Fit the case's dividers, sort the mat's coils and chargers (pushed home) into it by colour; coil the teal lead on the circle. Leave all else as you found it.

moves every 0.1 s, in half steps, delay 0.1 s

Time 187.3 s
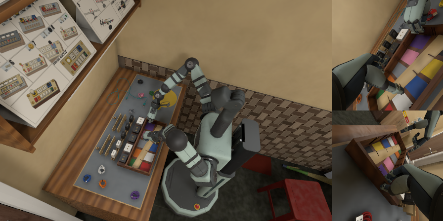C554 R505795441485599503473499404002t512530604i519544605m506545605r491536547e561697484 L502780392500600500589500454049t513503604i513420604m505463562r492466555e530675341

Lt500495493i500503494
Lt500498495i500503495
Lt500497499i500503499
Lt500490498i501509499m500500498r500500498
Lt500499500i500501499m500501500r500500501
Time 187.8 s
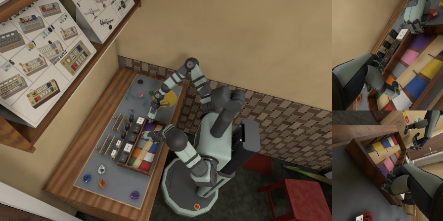C554 R505795441485599503473499404002t512530604i519545605m506545605r491536547e561697484 L502780392500600500589500454034t513493594i513429594m505463562r492466555e530675341

Lt500495500i500506498m500500499r500500499
L501508497t500504499i499496499m500500501r500500501
L501522497
L502528499
L502524499
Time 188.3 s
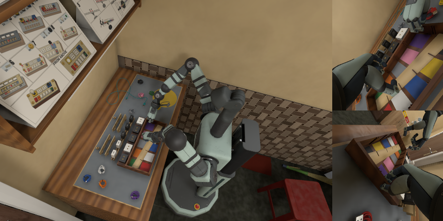C554 R505795441485599503473499404002t512530604i519545605m506545605r491536547e561697484 L502782392500600500589500454030t513490593i513432593m505463562r492466555e529676342

L502516499i500499500
L501508497
L501502497
hold
L502500499
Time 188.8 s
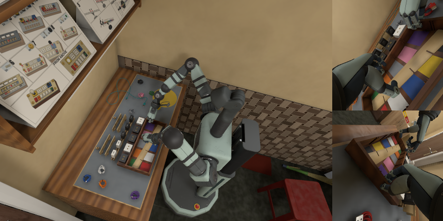C554 R505795441485599503473499404002t512531604i519545605m506545605r491536547e561697484 L502786392500600500589500454032t513491592i513430593m505463562r492466555e527679345

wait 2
L501502497
L501516497
Rt505531484 L500534500
L500546500
L499550498500498500500
